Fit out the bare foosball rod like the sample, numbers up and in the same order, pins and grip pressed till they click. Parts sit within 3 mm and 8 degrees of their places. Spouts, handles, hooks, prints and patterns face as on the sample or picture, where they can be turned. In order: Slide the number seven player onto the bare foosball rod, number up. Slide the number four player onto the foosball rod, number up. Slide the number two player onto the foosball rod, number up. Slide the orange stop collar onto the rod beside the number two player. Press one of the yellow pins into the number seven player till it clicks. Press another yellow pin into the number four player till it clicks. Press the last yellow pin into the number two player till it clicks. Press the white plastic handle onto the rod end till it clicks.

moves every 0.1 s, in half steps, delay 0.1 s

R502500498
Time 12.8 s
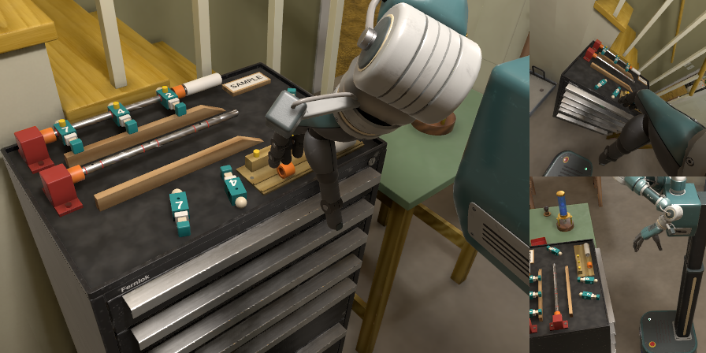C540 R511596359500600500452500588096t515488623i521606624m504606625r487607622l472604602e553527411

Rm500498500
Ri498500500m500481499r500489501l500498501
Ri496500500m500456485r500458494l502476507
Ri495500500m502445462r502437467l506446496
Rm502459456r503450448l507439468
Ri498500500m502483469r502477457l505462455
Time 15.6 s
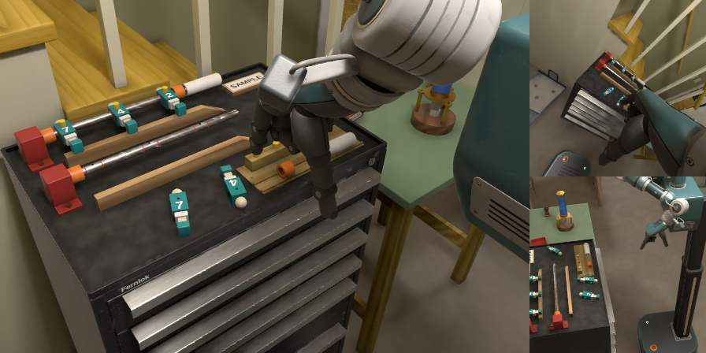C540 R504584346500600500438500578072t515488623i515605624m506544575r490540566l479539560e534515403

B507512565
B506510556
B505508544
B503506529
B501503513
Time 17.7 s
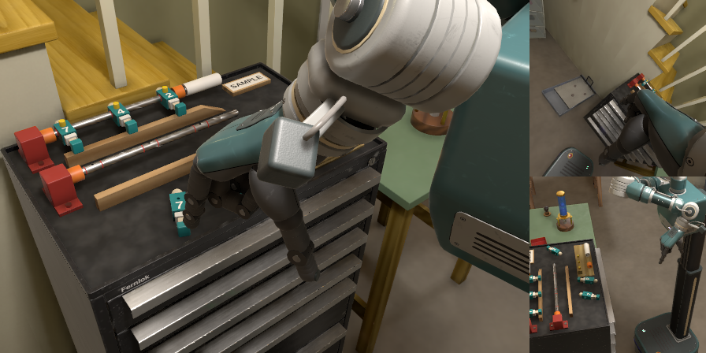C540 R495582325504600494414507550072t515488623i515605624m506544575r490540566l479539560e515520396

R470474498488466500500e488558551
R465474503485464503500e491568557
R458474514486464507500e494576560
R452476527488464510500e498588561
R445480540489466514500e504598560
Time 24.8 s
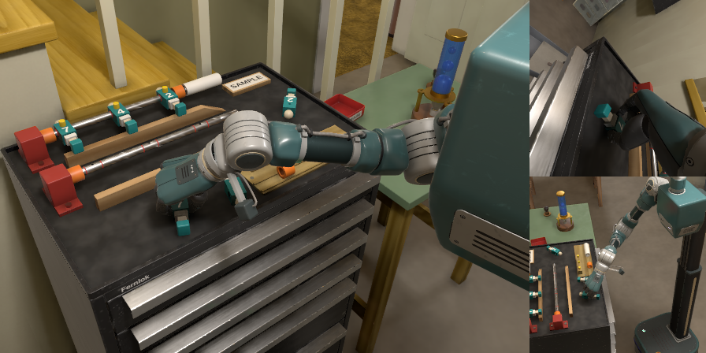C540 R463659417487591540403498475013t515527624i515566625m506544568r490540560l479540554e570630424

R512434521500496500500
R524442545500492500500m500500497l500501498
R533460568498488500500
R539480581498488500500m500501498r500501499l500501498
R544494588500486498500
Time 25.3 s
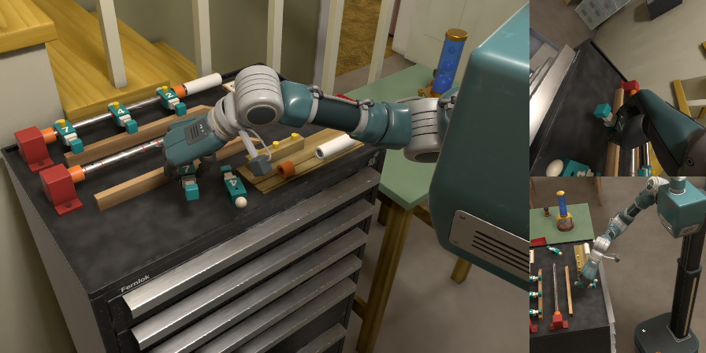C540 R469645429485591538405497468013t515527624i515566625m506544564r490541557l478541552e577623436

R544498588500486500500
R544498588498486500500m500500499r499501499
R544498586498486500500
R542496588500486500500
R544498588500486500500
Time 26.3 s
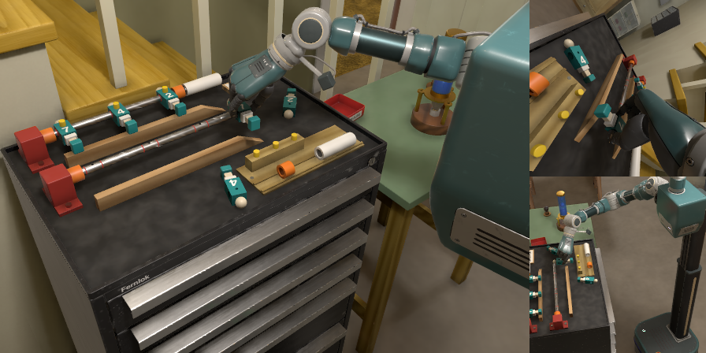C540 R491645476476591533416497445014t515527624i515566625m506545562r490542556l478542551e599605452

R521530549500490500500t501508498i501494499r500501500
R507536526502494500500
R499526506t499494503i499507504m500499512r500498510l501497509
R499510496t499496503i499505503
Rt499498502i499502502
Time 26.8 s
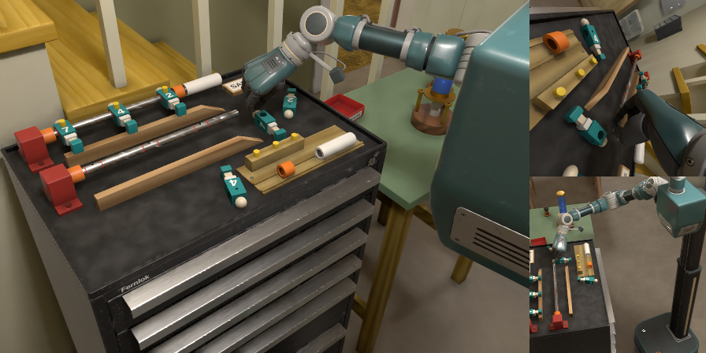C540 R495652488473591531421497439000t515538623i517556624m506543569r490541561l479539555e598605452

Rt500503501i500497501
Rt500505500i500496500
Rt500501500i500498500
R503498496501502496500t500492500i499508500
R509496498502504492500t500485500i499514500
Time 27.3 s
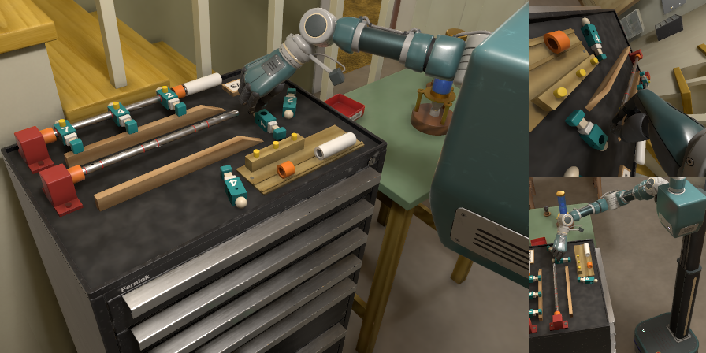C540 R495652488473591531420497440000t515540624i516554626m506544574r490540566l479539559e598605452

R513494498500504490500t500482500i499519500
R515496499500504488500t500482500i500518500
R515496499501506486500
R515496499503506486500t500493500
R513496498503504486500
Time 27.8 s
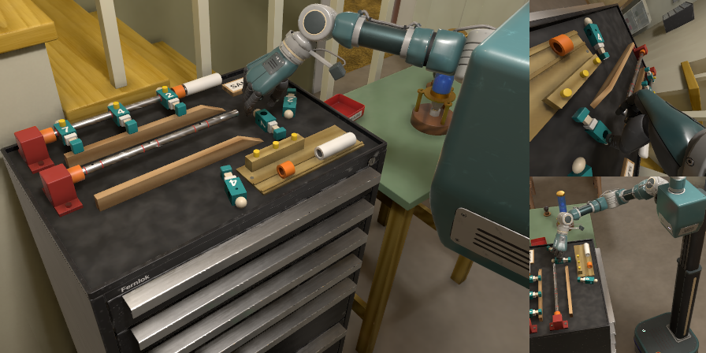C540 R499652489484593533418506443029t515517624i515577626m506544574r490540566l479539559e598603454

R513496498501504486500
R513496498500506488500
R513496496502506488500
R511496498502504492500
hold
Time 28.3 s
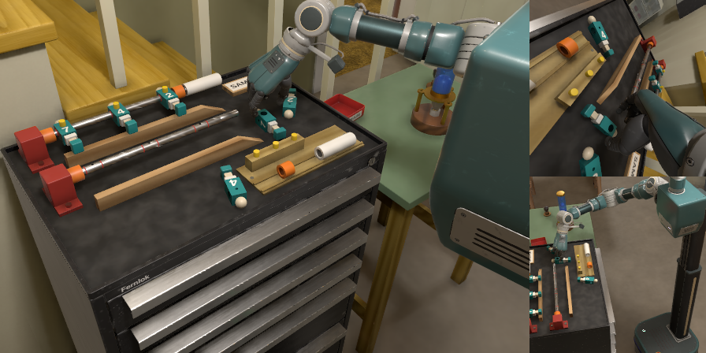C540 R503651489497594535417517447032t515514624i515579626m506544574r490540566l479539559e597601455

hold
hold
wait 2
R499498496
hold
R499500496
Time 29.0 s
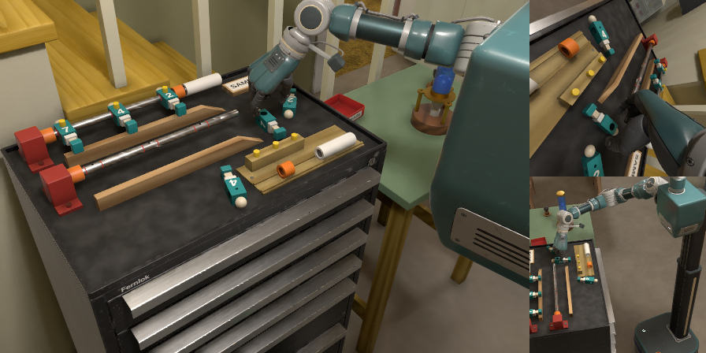C540 R503651489498594535417518448032t515514624i515579626m506544574r490540566l479539559e597601455

hold
hold
R501508496500498500500t500502500i499499500
R501520496t500506500i499495500
R501528496i500494500
R501528496t500505500i500494500
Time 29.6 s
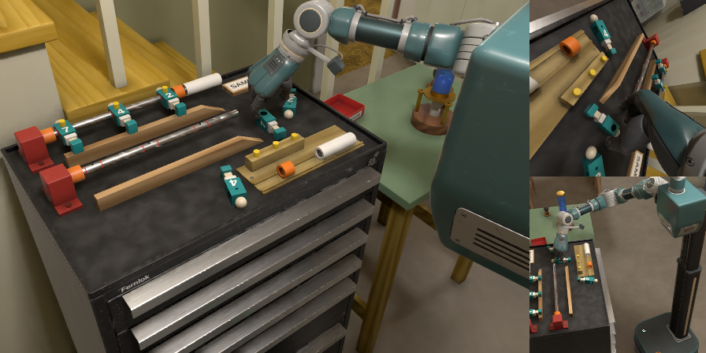C540 R503653489498594534417518447029t515516625i515577626m506544574r490540566l479539559e597602455

R501526496t500504500i500493500
R501522496t500504500i500493500
R501512496t500504500i500493500
Rt500505500i500493500
Rt500505500i501493500
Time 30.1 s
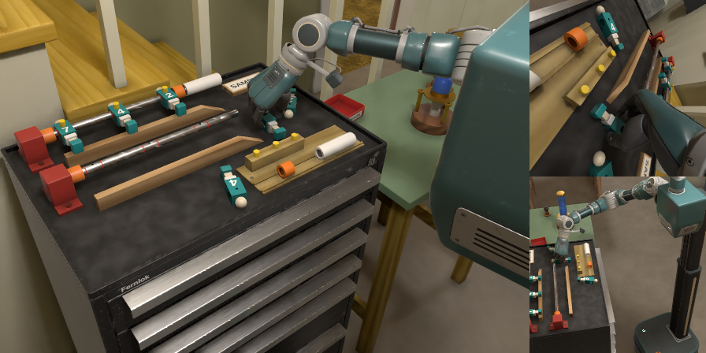C540 R503660489498594534417518447017t515523625i515567626m506544574r490540566l479539559e596604454

Rt500505500i501493500
Rt500504499i501494498
Rt501511497i502489496m500500497r500500498l500501498
Rt501517495i502484494r500500497l501500497
Rm500500497l501501497
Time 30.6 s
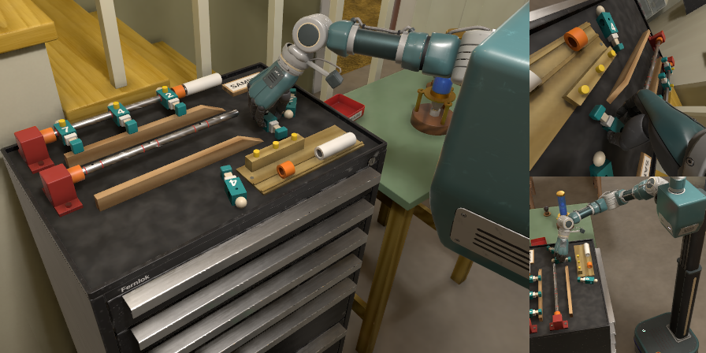C540 R503660489498594535417518447013t515525625i516562626m506544574r490540565l479539559e596604454

Rt501517495i502483494m500500497r500500497l501501497
Rm500500497r500500497
Rm500500497l500500498
R500496498496500509500t502516496m500500497r500501497l500500498
R500494498490500518500
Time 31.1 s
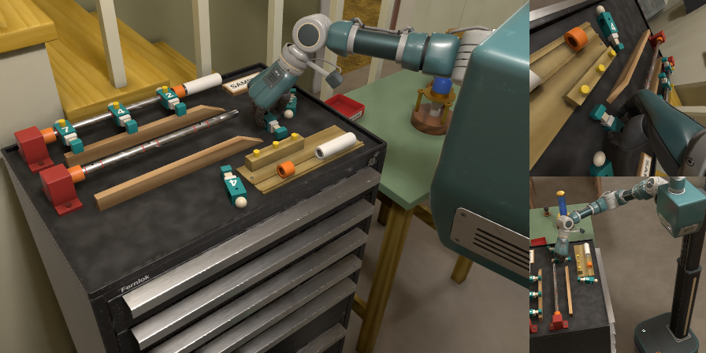C540 R503660489497594534417517447012t515526624i515562626m507544568r490540560l479540554e597604453

R500492498485500526500m500500497r500501497l500501498
R501490496482500529500
R501492494482502531500m500500497r500501498l500501498
R501494496481502533500
R499494496481500533500
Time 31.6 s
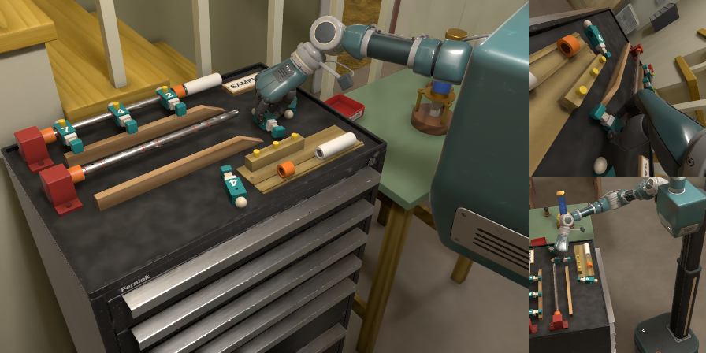C540 R502658488476595521416490447012t515526624i515562626m507544565r490542557l478541552e602607451

R499496496479500533500
R499500496479500533500
R501502496480500531500
R501504494480500531500
R499504494482498531500
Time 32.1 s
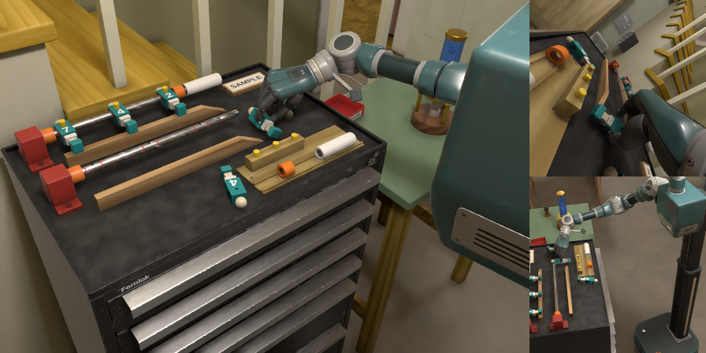C540 R501658488448585504424456453012t515526624i515562626m507544563r490542557l478541551e601615445

R499506494482498527500
R499502496486500522500
hold
hold
R501498496500500500500
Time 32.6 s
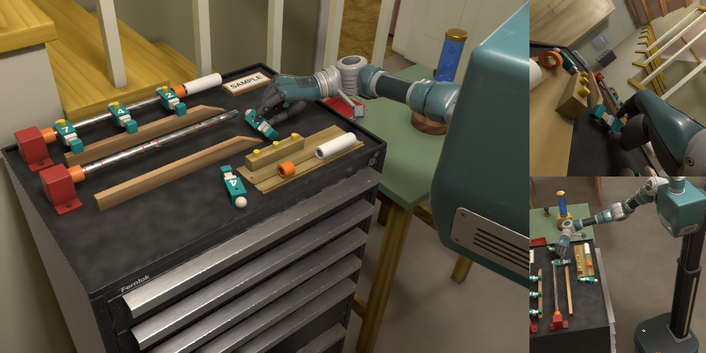C540 R500658487431572492436434460012t515526624i515562626m507544563r490542557l478541551e595620441

hold
hold
R500500498
R500502498
hold
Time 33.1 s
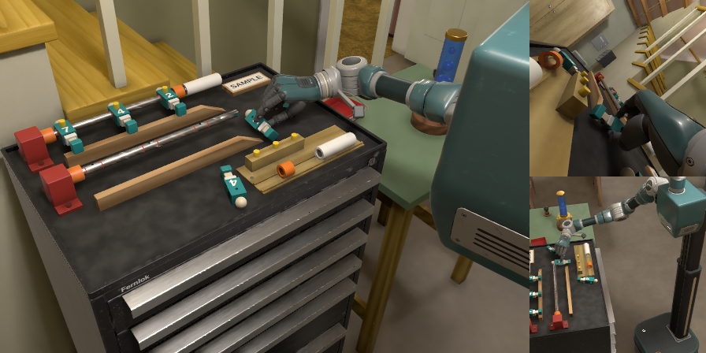C540 R500659487431572492436434460012t515526624i515562626m507544563r490542557l478541551e595620441

hold
R501498496
hold
Rt501513497i502487496m500501499r500501499
R501498496t500504499i500496499m500501500
Rt500499500i500501500m500499500r500499500
Rt500499500i500501500m500499501r500499501
Rt500498500i500502500
Rt500498500i500502500
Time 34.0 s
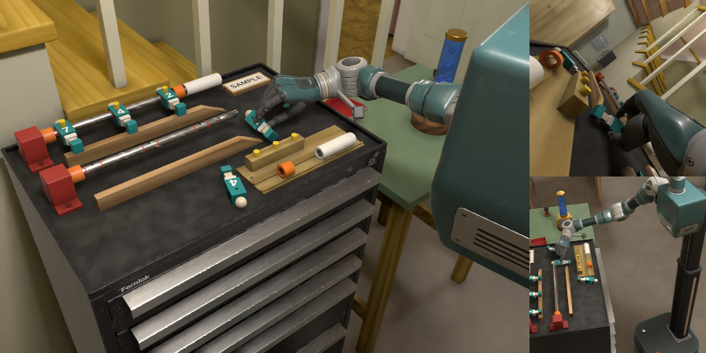C540 R500659487431572492436434460015t515524624i515564626m507544563r490542557l478541551e595620441

Rt500495500i500507500m500500501r500500501l500499501
Rt500493500i500510500m500500504r500499504l501498503
Rm500500506l501499505
Rt500493500m499500506
Rm499500506r500499505l500500502
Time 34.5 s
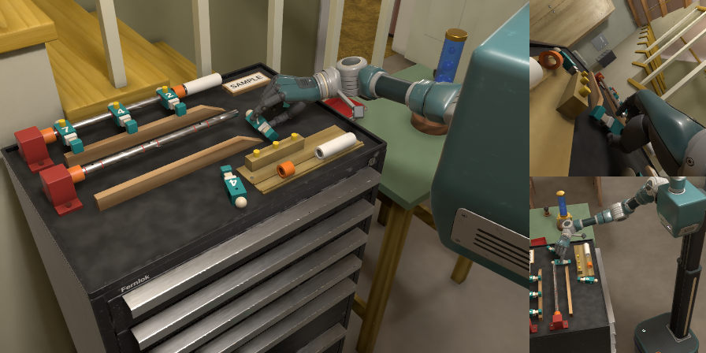C540 R500659487431572492436434460024t515520624i515574626m507544569r490541561l479540555e595620441

Rt501493500l500500502
Rr500500504
R506500499t501492501m500500502l500500502
R512498502l500500502
R515498505
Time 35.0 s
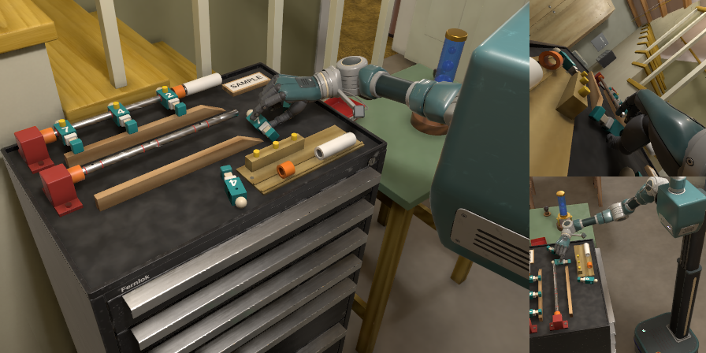C540 R501658487431572492436434460026t515518624i515575626m506543574r490540566l478540558e595620441

R515498507t500493501
R515496507502500498500
R515492505505500495500l501499501
R514482503509500485500e527480516
R506472499514500478500
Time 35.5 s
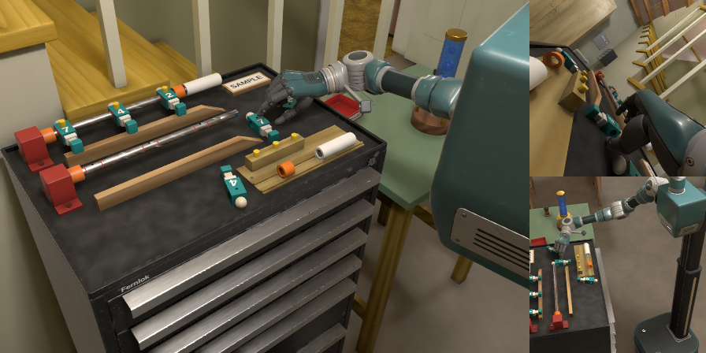C540 R505657490433574494434437459032t515513625i515575626m506543574r490540566l479539560e597619442

R502464498519500475500t500503500
R501466496520500473500t500507499
R501464496518500473500t500507499
R501466496515502474500
R500474498514500478500t500502500
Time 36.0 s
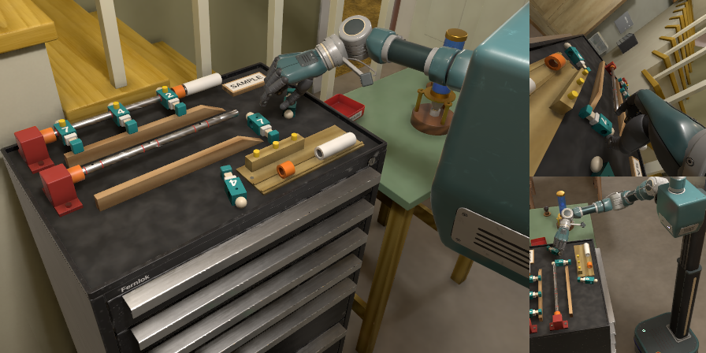C540 R506649490453588507422462450027t515518624i515575626m506543574r490540566l479539560e606610447

R500482498511500484500
R501490496
R501494496
hold
hold
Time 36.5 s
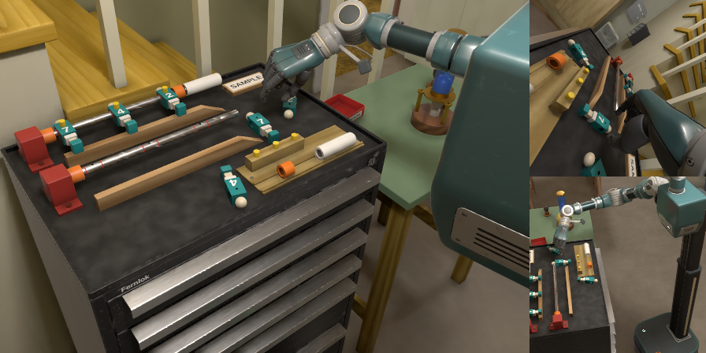C540 R507646491462591513418473449025t515519624i515575626m506543574r490540566l479539560e608605450

R495502493505500497500t500498500i500502499
R490506488511500494500t500493500i500507499
R485512485516498493500i500506500
R482518480520498492500
R478520479522500490500
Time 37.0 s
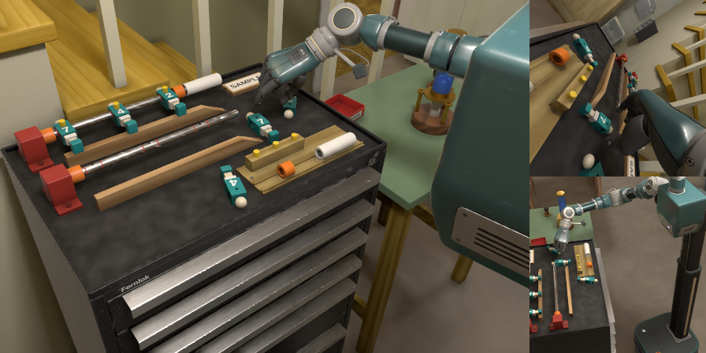C540 R504649489466592521418481446034t515513624i515581625m506544574r490540566l479539560e608605451

R480518480523500488500
R483514482518500491500
R488510487513500494500
Re497496504
R499500496502500498500
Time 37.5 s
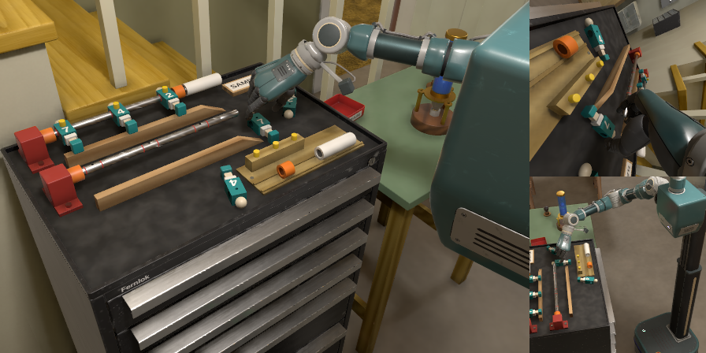C540 R500653486473589536417497444035t515512624i515581626m506544574r490540566l479539560e606606451

hold
R501498496
hold
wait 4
R503508496t500506500i500495500
R503520496
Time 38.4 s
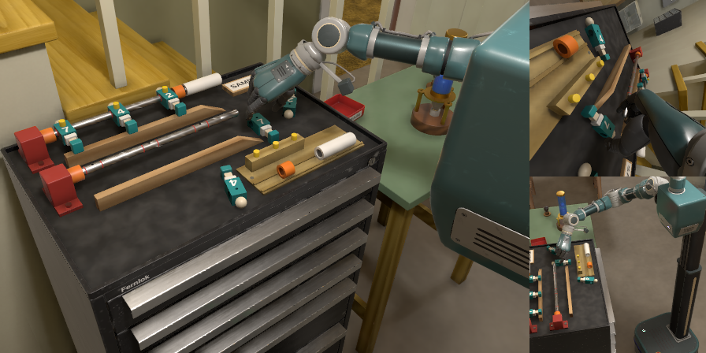C540 R500654486473589536417497444034t515513624i515580626m506544574r490540566l479539560e606605451

R501528496t500506500i500495500
R499528496t500504500i500495500
R499526496t500503500i500495500
R501522496t500503500i500494500
R500512498t500504500i500494500
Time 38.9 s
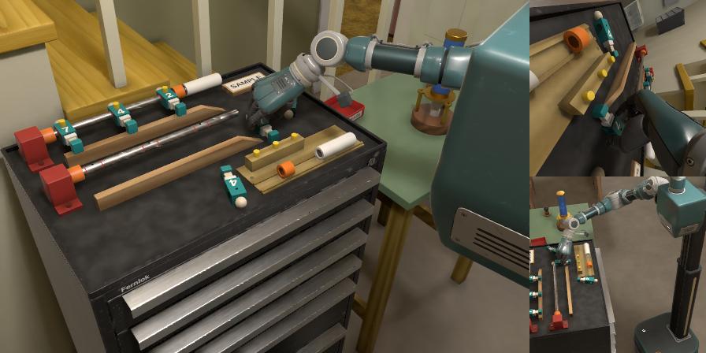C540 R500661486473589536417497444023t515520624i515573626m506543574r490540566l479539560e605607450

R500502498t500504500i500494500
Rt500504500i500494500
Rt500504500i500494500
Rt500504500i500494500
Rt500504499i500495498m500500499l500500499
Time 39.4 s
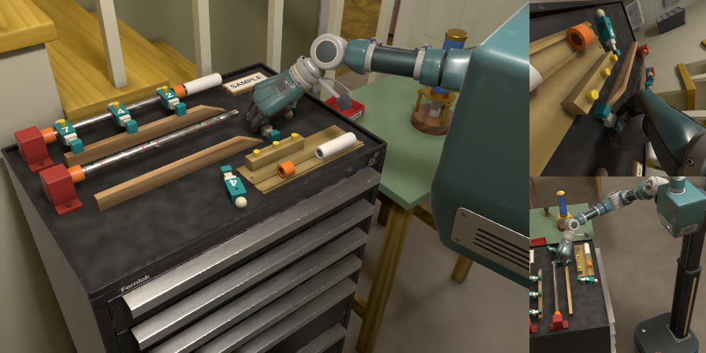C540 R500662486473589536417497444016t515524625i515566626m506543574r490540566l479539560e604608449

Rt500510498i501490497m500500497r500500498l500500498
Rt501516496i502485495r500500497l501500497
Ri502485495m500500497
Rt501517495i502484495m500500497r500500497l501500497
R501496496m500500497r500500497
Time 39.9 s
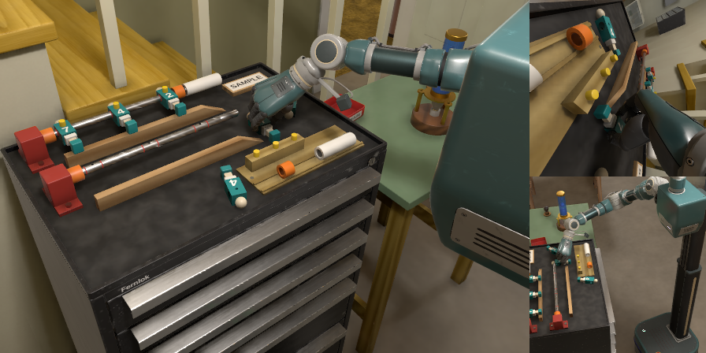C540 R500662486473589536417497444014t515525624i515564625m506544571r490540563l480539556e604608449

R501486496m500500497l500500497
R498474498t501516496m500500497r500500497
R489466502500498500500
R481466504500494500500m500500497r500501497l500501498
R476476506500492498500
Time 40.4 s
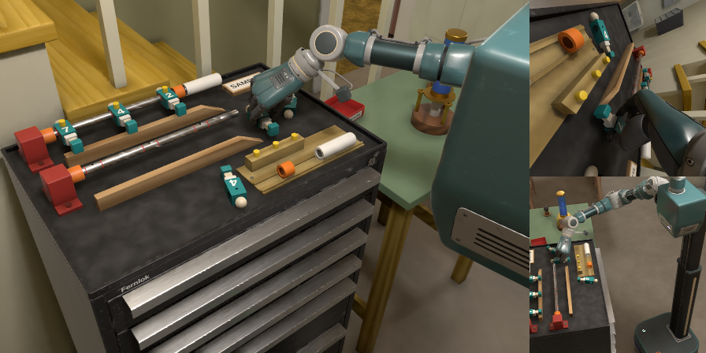C540 R499656487473589536418497443014t515525624i515564625m506544567r491540559l479539553e604607450

R479484504500492498500t501517496m500500497
R488492500m500501498r499501499l500501499
R496496497
hold
Rm500500499r500501499l500501499
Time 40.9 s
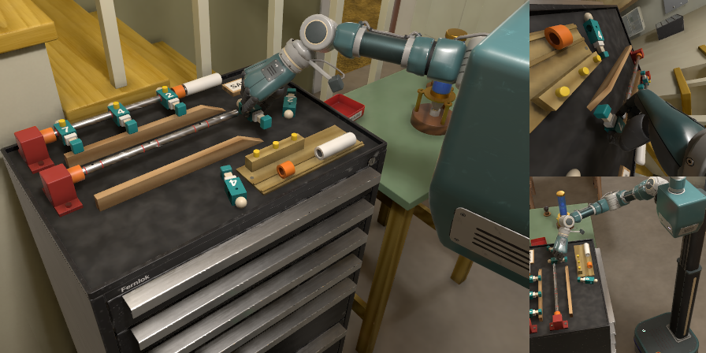C540 R495654488472590534420498440014t515525624i515564625m506545563r490542557l479541551e599606452

hold
R495498493500498500500
R490498488
R485498485500498498500
R483498482
R481498482
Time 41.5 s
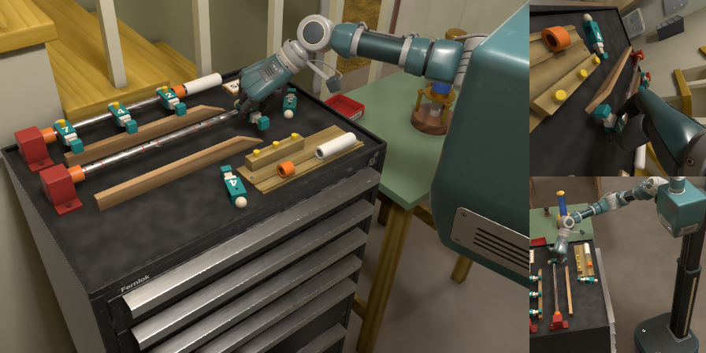C540 R492654486472590534421499439014t515525624i515564625m506545562r490542556l478541551e596607452

R479498482
R472498476
R462498466
R446498453
R432498444
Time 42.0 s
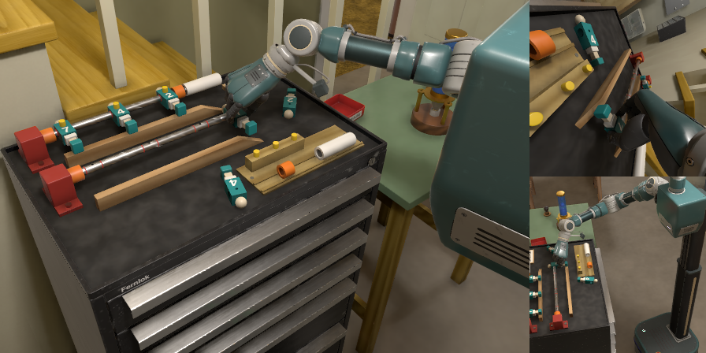C540 R486654481472590534421499439014t515525624i515564625m506545562r490542556l478541551e592608451

R423498438
R423498436
R423498436
R423498436
R423498436
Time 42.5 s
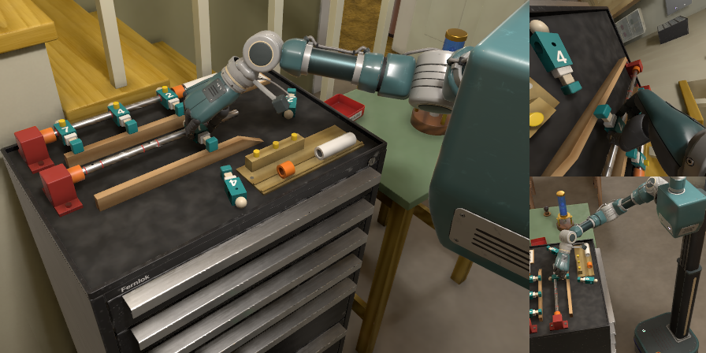C540 R465654465472590534421499439014t515525624i515564625m506545562r490542556l478541551e576612447

R423498436
R423498436
R423498436
R423498436
R423498436
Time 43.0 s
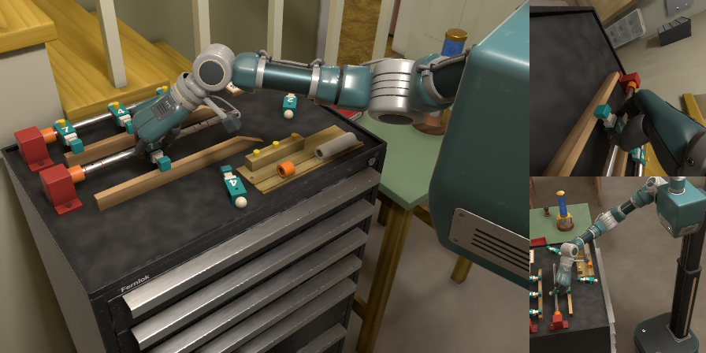C540 R444654448472590534421499439014t515525624i515564625m506545562r490542556l478541551e556612439

R428498439
R436498444
R453498458
R471498472
R489498486
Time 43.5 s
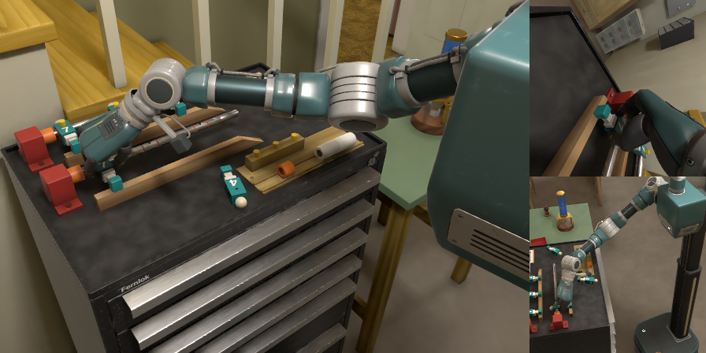C540 R425654434472590534421499439014t515525624i515564625m506545562r490542556l478541551e538608428

R497498493
hold
hold
R503498496t500509498i501492498
R503496496t500499500i500499500
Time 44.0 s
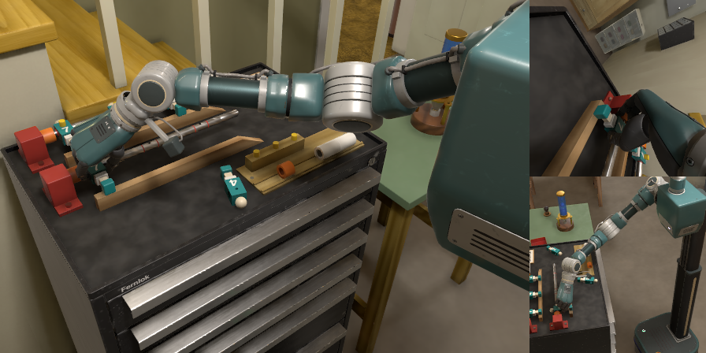C540 R423654433472590534421499439014t515525624i515564625m506545562r490542556l478541551e536608427

Ri500501500
Rt500498500i500501500
Ri500502500
R500494498t500498500i500502500
R500484498t500493500i500509500m500499504r500500503l500499503
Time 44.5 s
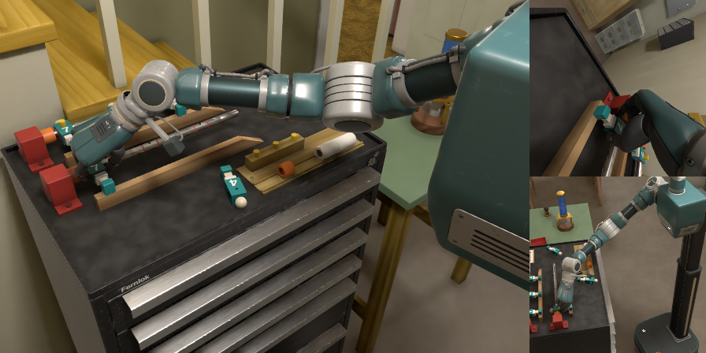C540 R424653432472590534421499439018t514523624i515567626m506545562r490542556l478541551e536608427

R503470496t500488500i500514500m500499506r500499504
R515450499496500499500t500491500i500513500m500501507r500497504l501498506
R531440500489502496500i500507500m500500506r500499505l500499503
R555454503479506492500m500500505r500499504l500500502
R573478504472508488500t501500500m500499504r500501503l500500502e548508536
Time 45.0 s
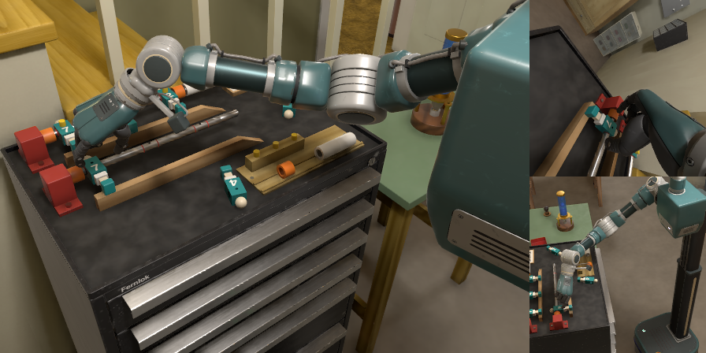C540 R428642433474592529420497440036t514512624i515582626m506544571r490540562l478539556e539606431

R582494506468510486500r500500502
R584500506467510483500r500500502
R584500506467510483500r500500502l501500502
R583500504469510484500
R583502504469510484500
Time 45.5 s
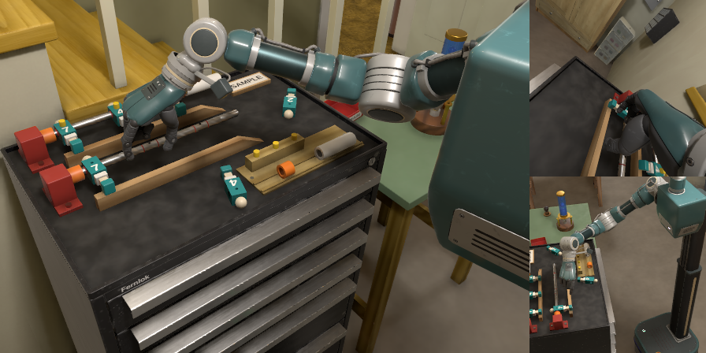C540 R453641434490600500414491450036t515512624i515582626m506543574r490540566l479539559e557611440

R583502504469510482500
R584500506469510482500
R582502506469508482500
R582508506469508480500
R576516505473508480500
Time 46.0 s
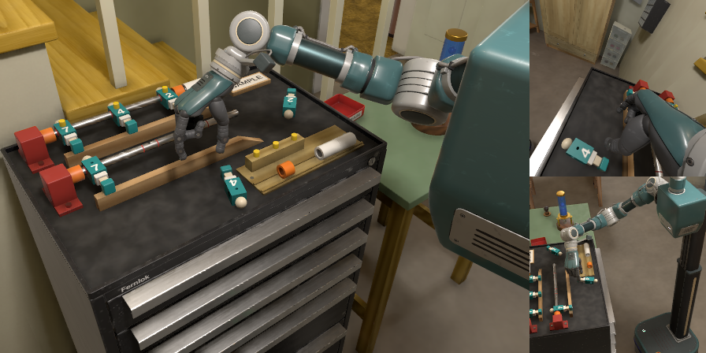C540 R474642436504597474409493460036t515512624i515582626m506543574r490540566l479539559e570614444

R559534501481506484500
R537548499488504489500
R517546497493502495500
R504536499
R498518498
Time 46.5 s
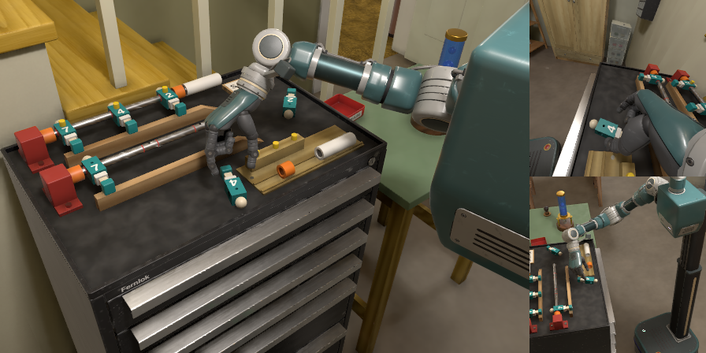C540 R486651436512591460407497464036t515512624i515582626m506543574r490540566l479539559e579617443

hold
hold
R501510496t500503500i500498500
R501522496t500505500i500496500
R501528496
R500528498t500504500i500494500
